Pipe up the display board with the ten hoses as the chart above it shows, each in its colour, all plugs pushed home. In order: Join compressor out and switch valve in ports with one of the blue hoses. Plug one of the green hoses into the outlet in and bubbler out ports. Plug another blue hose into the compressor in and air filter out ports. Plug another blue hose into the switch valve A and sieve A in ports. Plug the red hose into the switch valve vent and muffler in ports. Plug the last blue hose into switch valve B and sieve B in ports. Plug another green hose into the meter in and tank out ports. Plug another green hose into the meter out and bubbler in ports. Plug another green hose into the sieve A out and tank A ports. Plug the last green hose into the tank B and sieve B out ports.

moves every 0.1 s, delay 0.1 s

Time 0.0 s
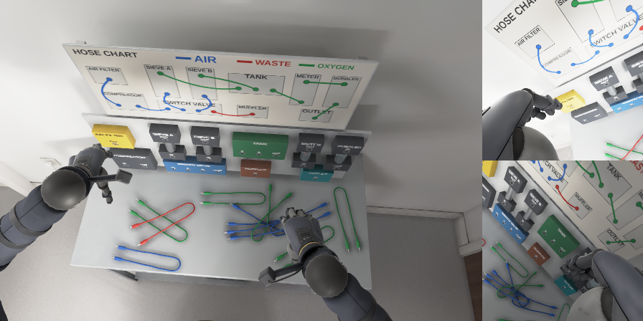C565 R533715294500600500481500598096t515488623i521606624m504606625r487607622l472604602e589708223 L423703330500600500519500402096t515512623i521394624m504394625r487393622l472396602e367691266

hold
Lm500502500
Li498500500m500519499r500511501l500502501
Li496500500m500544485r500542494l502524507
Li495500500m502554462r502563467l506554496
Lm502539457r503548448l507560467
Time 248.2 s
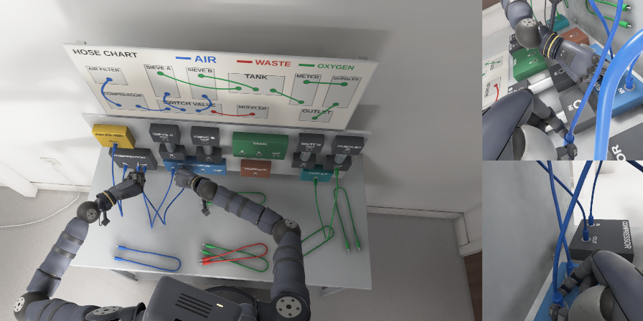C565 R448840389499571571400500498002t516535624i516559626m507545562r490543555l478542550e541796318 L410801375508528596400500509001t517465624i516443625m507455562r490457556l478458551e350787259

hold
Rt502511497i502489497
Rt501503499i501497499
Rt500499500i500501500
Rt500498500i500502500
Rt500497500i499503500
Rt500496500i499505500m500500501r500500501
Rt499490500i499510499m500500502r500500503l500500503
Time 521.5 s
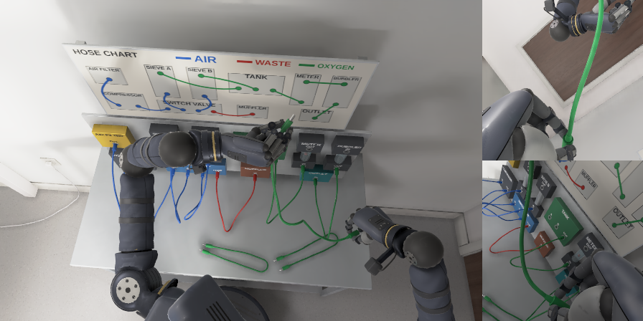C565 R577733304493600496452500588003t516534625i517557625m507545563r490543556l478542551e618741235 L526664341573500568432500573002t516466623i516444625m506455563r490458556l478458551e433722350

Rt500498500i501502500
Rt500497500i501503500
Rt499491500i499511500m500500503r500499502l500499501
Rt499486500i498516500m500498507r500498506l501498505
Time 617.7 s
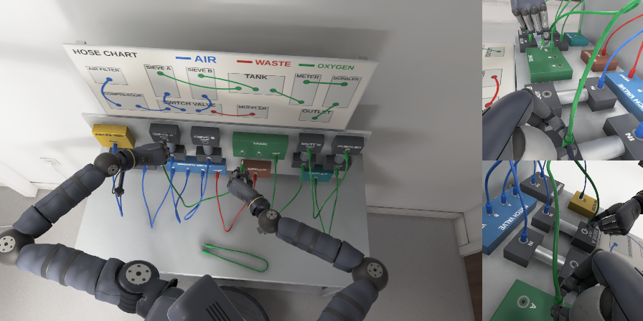C565 R504781368509528596400500510000t513536624i516558625m507545563r490543556l478542551e592758281 L437774384510567574401501513001t516465624i516443625m506455562r489457556l478458551e358734294

Rt505528488 L500500504
L500500504
L501500503
hold
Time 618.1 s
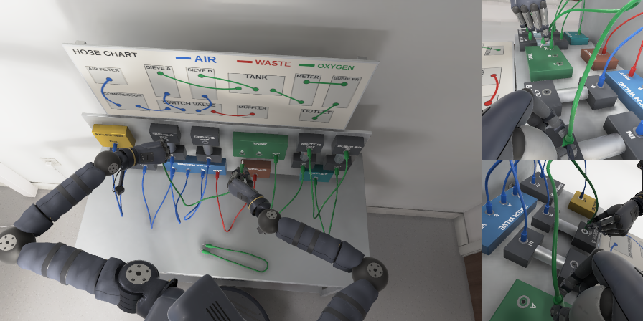C565 R504781368510528596400500510000t514536624i516558625m507545563r490543556l478542551e592758281 L437775386510567574401501513001t516465624i516443625m506455562r489457556l478458551e358735295

hold
hold
Lt502472487i505529485
hold
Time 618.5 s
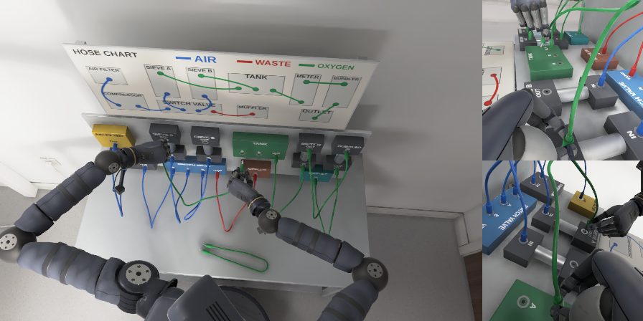C565 R504781368509528596400500510000t514536624i516558625m507545563r490543556l478542551e592758281 L437774386510567574401501513001t516465624i516443625m506455562r489457556l478458551e358735295

hold
hold
hold
hold
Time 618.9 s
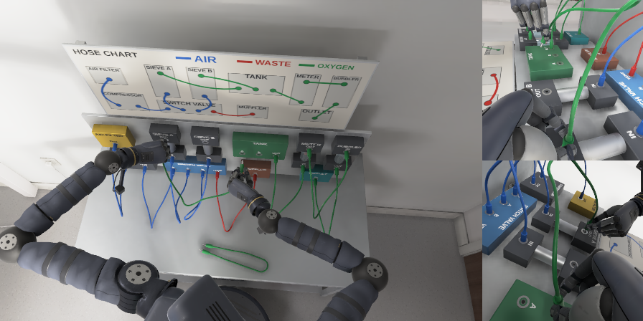C565 R504781368509528596400500510000t514536624i516558625m507545563r490543556l478542551e592758281 L437774386510567574401501513001t516465624i517443625m506455562r489457556l478458551e358735295

hold
hold
Rt506528487
hold
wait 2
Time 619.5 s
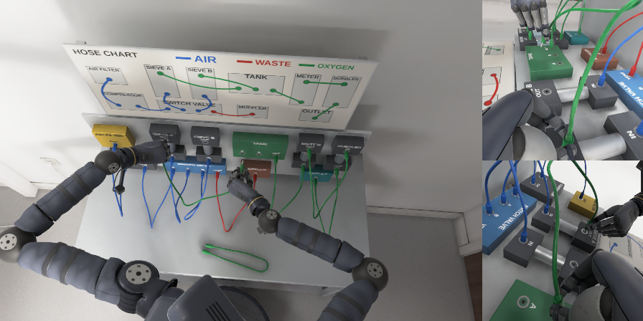C565 R504781368510528596400500510000t515536624i516558625m507545563r490543556l478542551e592758281 L437774386510567574401501513001t516465624i517443625m506455562r489457556l478458551e358735295

hold
hold
hold
L501499500500499500500
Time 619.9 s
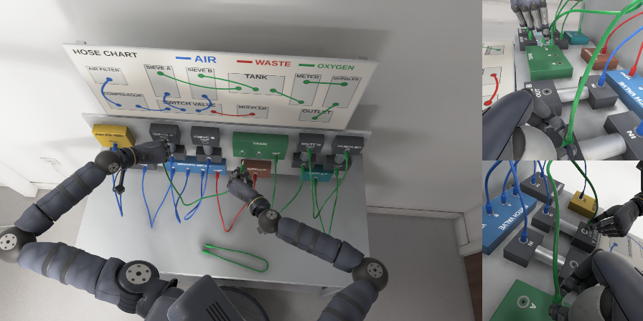C565 R504781368510528596400500510000t516536624i516558625m507545563r490543556l478542551e592758281 L437774386510567574401501513001t516465624i517443625m506455562r489457556l478458551e358735295

L501499501500498500500
Rt502528488 L500500505
L500501509
L499501510
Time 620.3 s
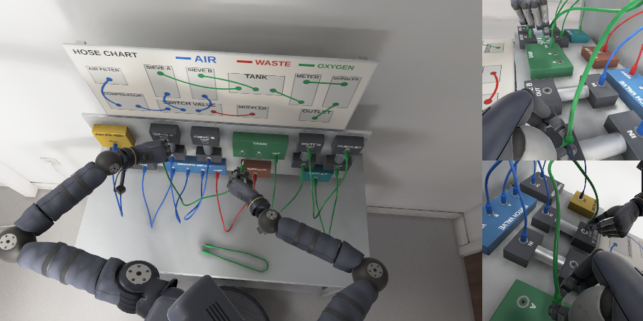C565 R504781368510528596400500510000t517536624i516558625m507545563r490543556l478542551e592758281 L437774386509567574401501511001t516465624i517443625m506455562r489457556l478458551e358735296

L499501512
L499501513
L498501515501499500500
L498501516502499500500
